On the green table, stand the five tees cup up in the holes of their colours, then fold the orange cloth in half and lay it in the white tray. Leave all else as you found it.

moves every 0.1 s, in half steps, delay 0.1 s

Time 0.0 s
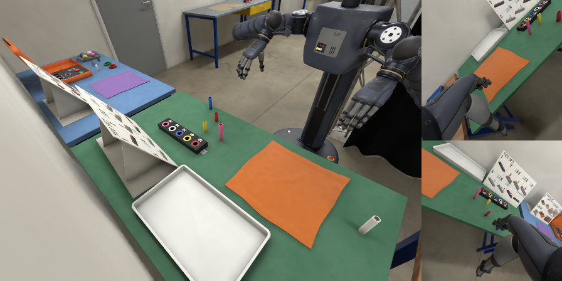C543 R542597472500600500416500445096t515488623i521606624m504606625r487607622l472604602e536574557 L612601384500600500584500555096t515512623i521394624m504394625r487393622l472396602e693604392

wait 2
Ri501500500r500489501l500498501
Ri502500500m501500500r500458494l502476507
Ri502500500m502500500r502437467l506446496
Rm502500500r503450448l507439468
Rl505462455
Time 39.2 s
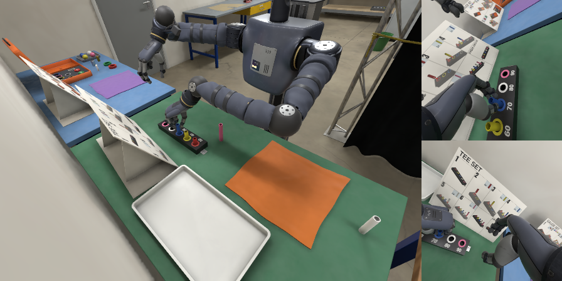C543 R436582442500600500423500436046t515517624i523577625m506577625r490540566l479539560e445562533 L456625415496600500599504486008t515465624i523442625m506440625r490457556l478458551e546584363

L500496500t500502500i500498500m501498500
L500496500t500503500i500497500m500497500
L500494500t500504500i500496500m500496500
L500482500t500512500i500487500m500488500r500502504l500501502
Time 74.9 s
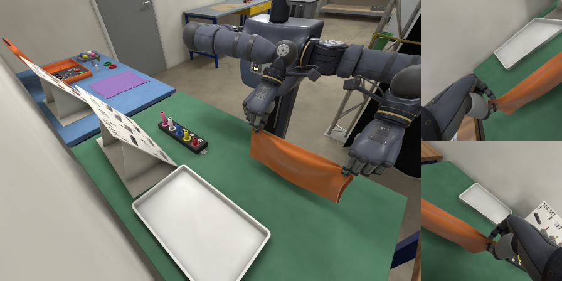C543 R530597371500600499430499429000t516539623i516558625m506545562r490543556l478542551e483545436 L577597327499600500570501571000t513463624i516445625m506455562r490457556l478458551e665568379

R445494476496500505500 L446494475493500504500
R435492468493500507500 L435492468493500507500
R427490463491500508500 L425490464491498508500
R416488461488500510500e470506516 L416490461488500510500
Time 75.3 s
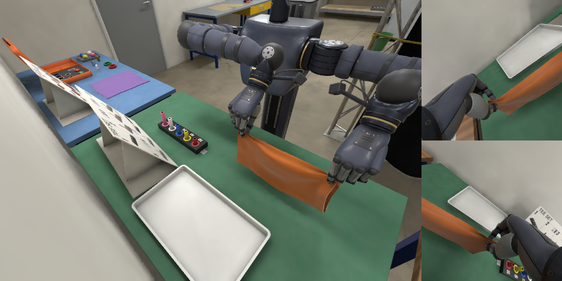C543 R517595365495600495430493429000t516539623i516558625m506545562r490543556l478542551e478544439 L564596320495600496570507571000t513463624i516445625m506455562r490457556l478458551e657567370

R411488460487498513500e465526515 L412490459487500513500
R409492458487498513500e468528513 L409490458485500514500
R408494456485500514500e474518514 L408492456485500514500
R408494456484500515500e475520513 L408494456485498514500
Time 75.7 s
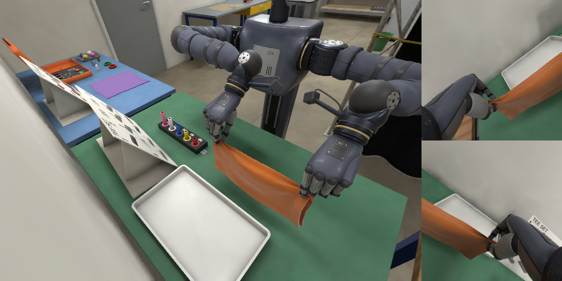C543 R497593355486598486432480430000t516540623i516558625m506545562r490543556l478542551e471548442 L543593310486598486569520570000t513463624i516444625m506455562r490457556l478458551e644566360

R408494456484500515500e479520511 L408496456484498515500
R407498457485500514500 L408496456484500515500
R407498457485500514500 L407498454485500514500
R408500456484500512500 L407500454485500514500e423506475
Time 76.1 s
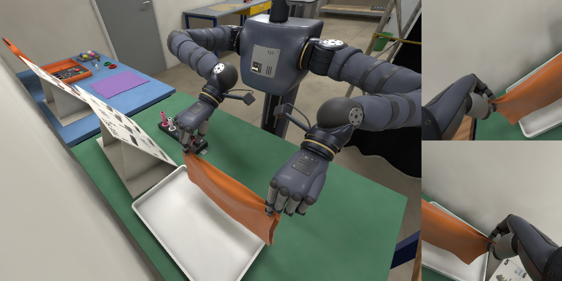C543 R476592344475594476435465433000t516540623i516558625m506545562r490543556l478542551e467552445 L522593300476594475566534567000t513462623i516444625m506455562r490457556l478458551e629567352

R410500455486498511500 L407500454487498513500
R410500455489498509500 L410500455488498510500
R413500456491500508500e509528487 L413502456489500509500
R426510457493500507500e516538480 L426510454493500507500
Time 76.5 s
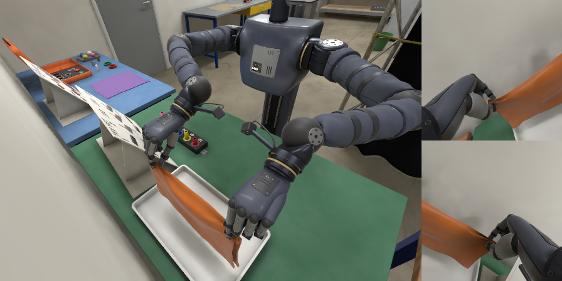C543 R455592334468589468438455436000t516540623i516558625m506545562r490543556l478542551e466555445 L502593290469589468562545564000t513462623i516444625m506455562r490457556l478458551e610569347

R442520461 L443520458
R465536470 L465534470
R483546480 L483544480
R493540488 L491542486
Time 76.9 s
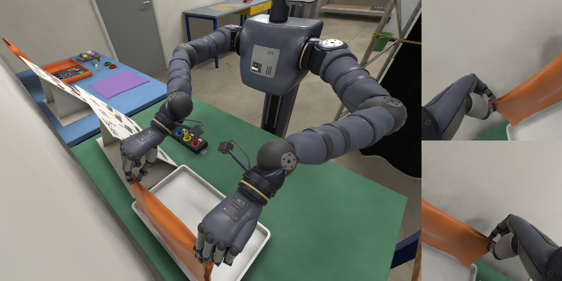C543 R444598326467588466439452436000t516540623i516558625m506545562r490543556l478542551e470563440 L490599282467588466561547563000t513462623i516443625m506455562r490457556l478458551e595571347

R495530492 L495532492
R496518498 L498514497
R500504500 L500504500
hold
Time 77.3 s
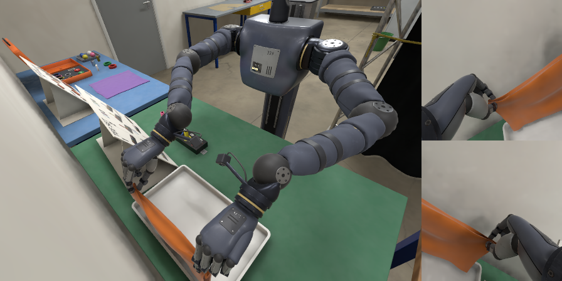C543 R442604325467588466439452437000t516540623i516558625m506545562r490543556l478542551e473567438 L489604280467588465561548563000t513462623i516443625m506455562r490457556l478458551e592575347

hold
hold
hold
hold
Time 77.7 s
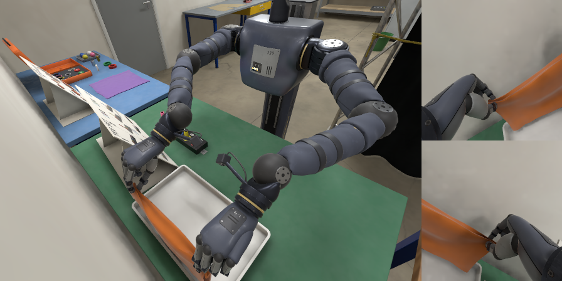C543 R443604325466588465439452437000t516540623i516558625m506545562r490543556l478542551e473567438 L489604280467588465561548563000t513462623i516443625m506455562r490457556l478458551e592575347

hold
hold
hold
hold
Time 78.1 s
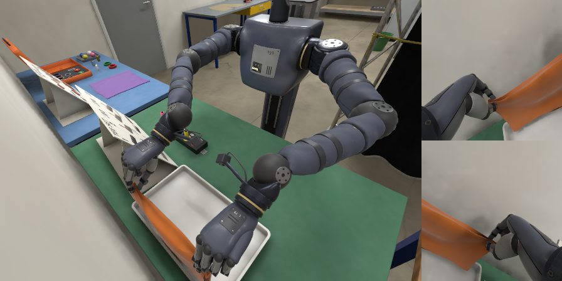C543 R443604325466588465439452437000t516540623i516558625m506545562r490543556l478542551e473567438 L489604280467588465561548563000t513462623i516443625m506455562r490457556l478458551e592575347

hold
R508510509502500499500 L508510509502500499500
R516524518504498495500 L518522517502500496500e519498497
R523534526506498494500 L525534524506500494500e531502500
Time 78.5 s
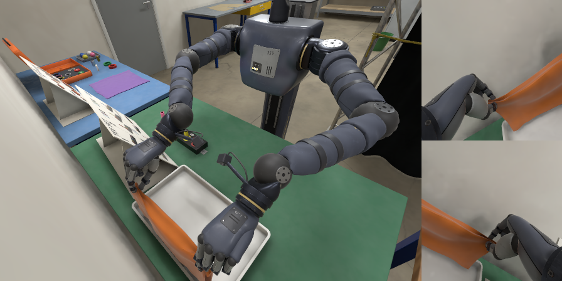C543 R444606326467588466439453436000t516540623i516558625m506545562r490543556l478542551e472567439 L490606282468588466561547564000t513462623i516444625m506455562r490457556l478458551e593575347

R529540531509498492500 L528538532509500492500
R532546536512496490500 L532546536512500490500
R535550537514494489500 L535548537513500487500
R535550537515494486500t500510497 L535550537515500486500
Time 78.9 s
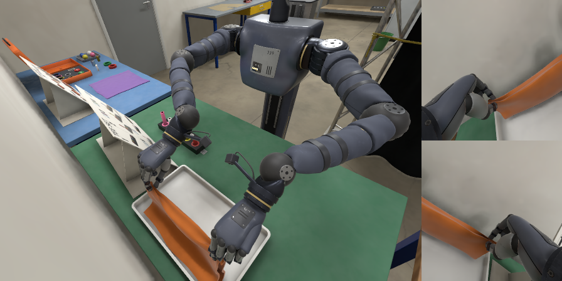C543 R451615333474592472438462431000t516540623i516558625m506545562r490543556l478542551e466569443 L497616289474593473564538567000t513462623i516444625m506455562r490457556l478458551e600576347

R535550537516494485500 L535550537515500486500
R535550537516494485500 L535550537515500486500
R534550535516494488500 L534550535513500487500
R532544532511496491500t500511496i502488496 L532544532510500489500
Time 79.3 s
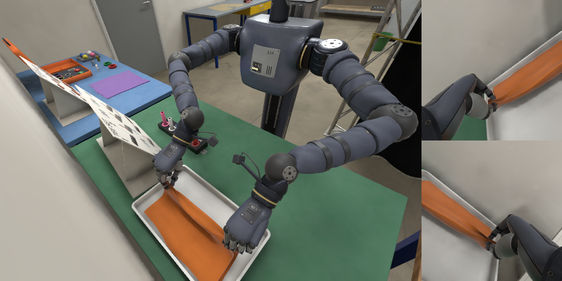C543 R459627342485597482438477425000t516540623i516558625m506545562r490543556l478542551e462572447 L505627297484597483567524570000t513462624i516444625m506455562r490457556l478458551e606578347

R527538528509498492500 L527538528509500492500e517498501
R521530522506498494500 L519528523507500496500
R515520516504498495500 L515518516505500497500
R506510510i502488496 L508512509
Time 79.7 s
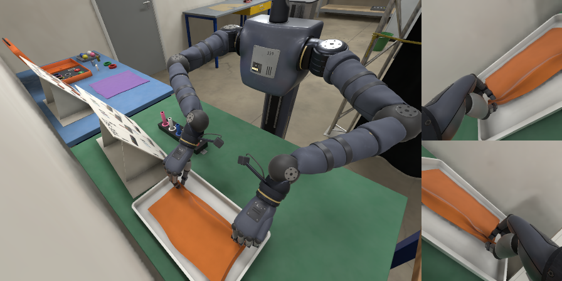C543 R465635348490599487439484423000t516539623i516558625m506545562r490543556l478542551e460575449 L511635303489599488568516571000t513463624i516444625m506455562r490457556l478458551e610579348

hold
R500500500
L500500500
hold
Rt499504498i501495498m500500502r500499502l500499501 L500498500t503494498i501505498m500500502r500501502l500501501
R500498500t499491500i500507500m500499507r500499503l501498506 Lt502508500i499492500m500501507r500501503l501502505
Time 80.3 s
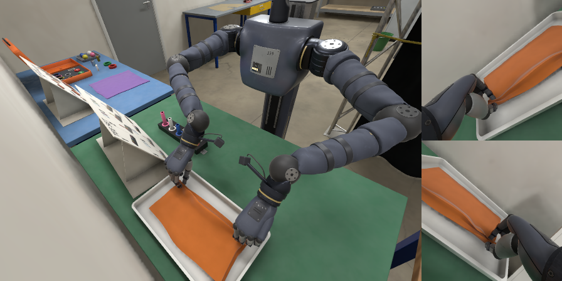C543 R465635349491599488439485422000t516539623i516558625m506545562r490543556l478542551e460575449 L512636304489599489568515571000t513463624i516444625m506455563r490457556l478458551e611579348

R500496500t498482501i499515501m500500507r500498508l501498505 L500498500t502517501i499483501m500503508r500502508l500501505
R500496500t499481501i499517501m500499509r500499505l500499503 L500496500t502518501i499481501m500501508r500502507l501502507
R500496500i499511500l500500502 Li499488500
R500496500t500495500i500504500r500500502 L500496500t500504500m500499503r500501503
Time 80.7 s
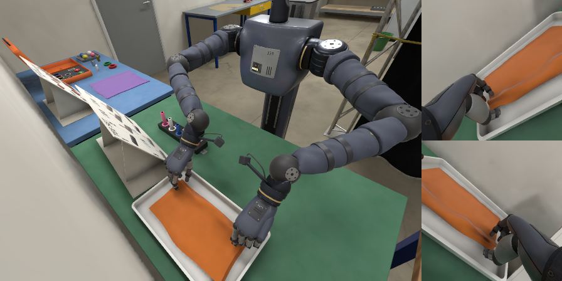C543 R465635349491599488439485422022t515522624i515573626m506544572r490541563l478539556e460575449 L512635304489599489568515571022t515479625i515427626m506458572r490459564l478461558e611579348

R500496500l500500502 L501496502m500499502
R500492500i500499500r500500502l500500502 L501492502i500501500r500500501
R500480500i500499500r500500502 L500480500
R501466502l501500501 L500464500
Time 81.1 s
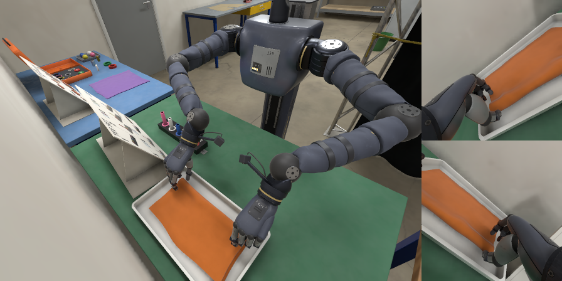C543 R465633348491599488439485422025t515519624i515575625m506543574r490541565l478539558e460574449 L512634304489599489568515571025t515481625i515425625m506456574r490460566l479461559e611578348

R502450503r500499501 L501448502
R503436505 L503436505
R510424512 L510426512
R521418522 L518418522
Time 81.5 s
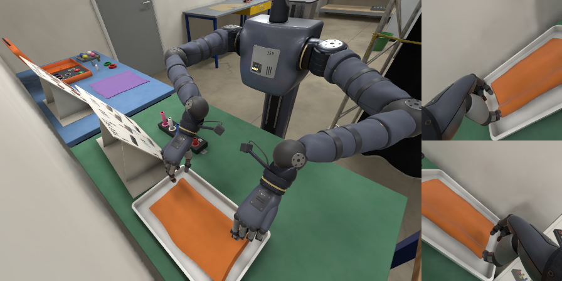C543 R466621349491599488439485422025t515519624i515574625m506543574r490540566l479539559e459569450 L512622305489599489568515572025t515481625i515426625m506456574r490460566l479461559e612575348

R532422532 L530420533e534468505
R539430539 L539428539e545466507
R540442541 L540442541e541478509
R538456538 L536456539
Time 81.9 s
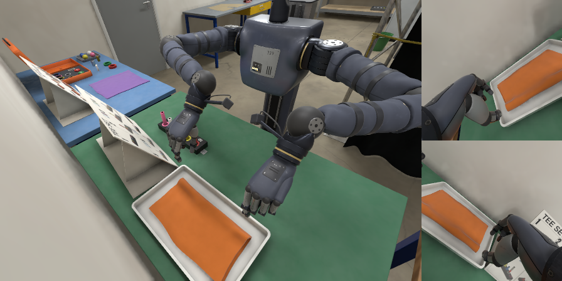C543 R473605357491599488439485422025t515519624i515574625m506543574r490540566l479539559e456559454 L519605312489599489568516572025t515481625i515426625m506456574r490460566l479461559e620568349

R529468531 L529468531
R521478522 L523478521
R512488511 L512488511
hold
